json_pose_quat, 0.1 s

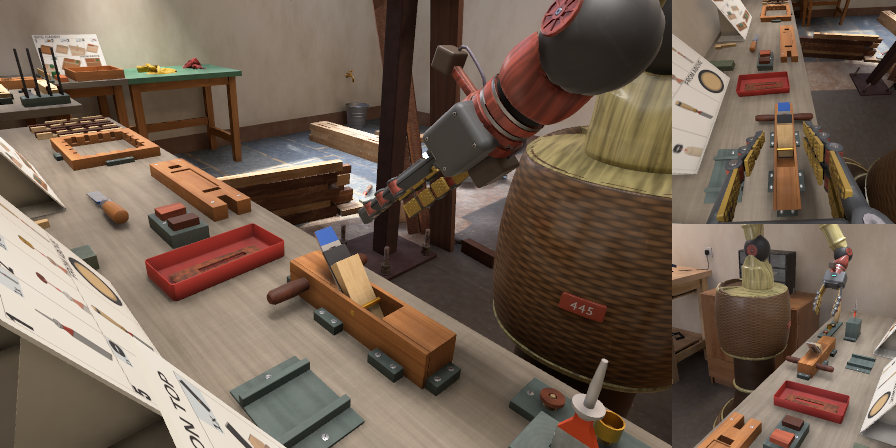R 409 -214 997, -13 -68 -72, -98 18 1, 62. Camera 852 52 1209, -70 -57 -43, -63 78 2
{"arm": {"position": [0.409, -0.214, 0.997], "rotation": [0.291, 0.594, -0.712, 0.238], "gripper": 0.062}}

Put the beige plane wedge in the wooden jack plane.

{"arm": {"position": [0.409, -0.213, 0.998], "rotation": [0.291, 0.592, -0.711, 0.242]}}
